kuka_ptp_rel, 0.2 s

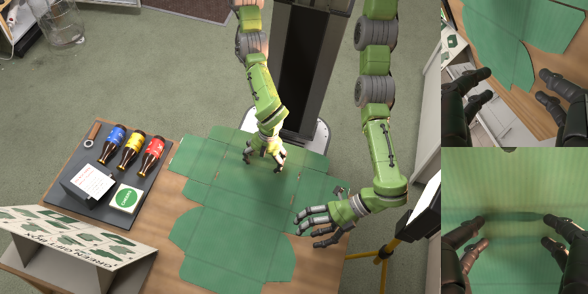R joints -28 0 42 61 133 130 71, 474 10 780, 0 -1 -100, 0 100 -1, 80, tips 18 -48 147, 18 48 147, -18 48 147, -18 -48 147. L joints 17 26 21 45 76 -94 -67, 696 202 842, 44 -62 -65, -9 69 -72, 64, tips 18 41 147, 18 -40 147, -18 -40 147, -18 40 147. Torso joints 681. Base. Camera 1184 131 1910, -52 -20 -83, -35 94 -1

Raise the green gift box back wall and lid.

R: PTP_REL {A1 -0.19, A2 -0.05, A3 -1.37, A4 0.54, A5 1.04, A6 -2.19, A7 1.51}
R: GRIP(79.9)
L: PTP_REL {A1 1.34, A2 4.58, A3 -3.67, A4 -4.89, A5 5.15, A6 1.81, A7 -2.64}
L: GRIP(64.9)
